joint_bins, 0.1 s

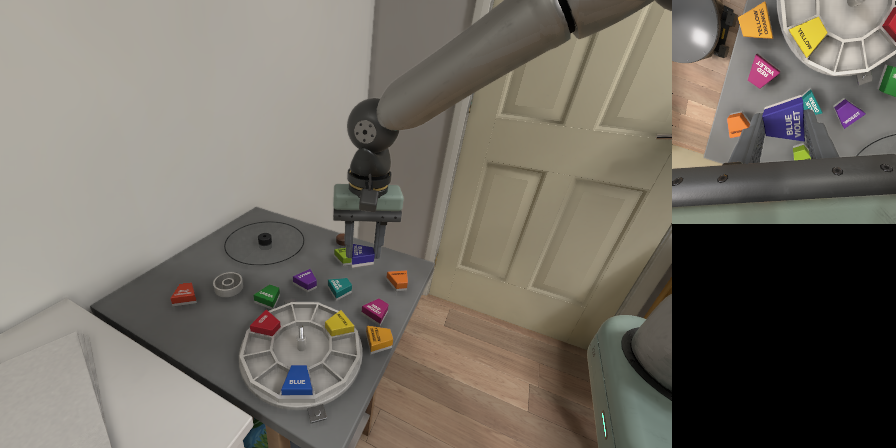R joints -11 26 -5 103 2 52 66, 542 58 953, 0 -1 -100, 88 48 0, 39. Torso joints 495. Base. Camera 353 525 1302, 40 -76 -51, -88 -48 3

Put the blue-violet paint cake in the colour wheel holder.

124 132 135 121 124 131 114 84 128 128 128 128
